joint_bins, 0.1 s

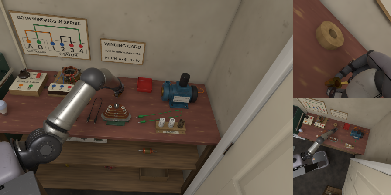R joints 147 52 -39 80 -12 -5 -5, 383 -629 32, 0 0 -100, 66 -75 0, 7, tips 13 24 104, 14 52 105, 5 37 60, -9 34 53. Torso joints 765. Base. Camera -387 -175 921, 53 -47 -71, -58 -81 12

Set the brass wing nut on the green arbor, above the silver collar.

132 109 115 147 139 132 141 0 128 128 128 128 128 128 128 128 128 128 128 128 128 128 128 128
